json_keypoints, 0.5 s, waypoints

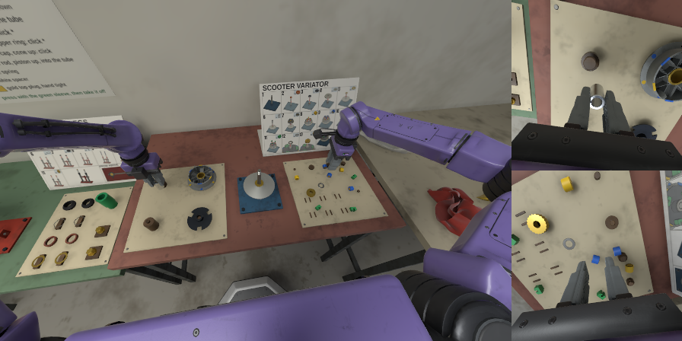R 510 -365 78, 0 0 -100, 98 -19 0, 28. L 520 285 84, 0 0 -100, -2 -100 0, 23. Base. Head -9 53. Camera 124 -11 604, 60 -9 -79, -15 -99 0
{"right": {"points": [510.4, -365.0, 198.5, 486.9, -360.8, 78.5, 533.7, -370.0, 78.5]}, "left": {"points": [519.9, 284.5, 203.9, 520.0, 263.2, 83.8, 520.8, 306.3, 83.9]}, "base": [0.0, 0.0, 0.000], "head": [-0.150, 0.919]}

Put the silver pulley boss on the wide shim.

{"right": {"points": [510.2, -365.2, 198.6, 486.8, -360.9, 78.6, 533.5, -370.2, 78.7]}, "left": {"points": [493.8, 91.4, 281.0, 488.7, 82.8, 161.1, 499.6, 99.5, 161.0]}}
